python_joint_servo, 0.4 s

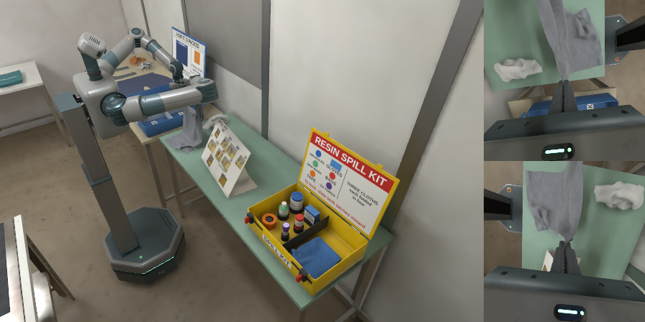R joints 100 28 -107 109 -86 72 -10, 558 -87 1080, 0 6 -100, 100 -1 0, 3. L joints 111 32 -125 111 -79 60 -20, 558 153 1080, -1 -5 -100, -100 1 1, 2. Torso joints 854. Base. Camera -166 -1659 2094, 43 65 -63, 82 -57 -4
right.servo_j([1.738, 0.496, -1.874, 1.908, -1.498, 1.256, -0.180])
right.gripper.move(0.003)
left.servo_j([1.945, 0.555, -2.176, 1.945, -1.371, 1.045, -0.341])
left.gripper.move(0.002)
torso.move(0.854)
base.move(0.000, 0.000, 0.000)

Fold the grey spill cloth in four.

right.servo_j([1.685, 0.472, -1.885, 1.794, -1.524, 1.235, -0.260])
right.gripper.move(0.006)
left.servo_j([1.875, 0.526, -2.176, 1.833, -1.385, 1.030, -0.405])
left.gripper.move(0.000)
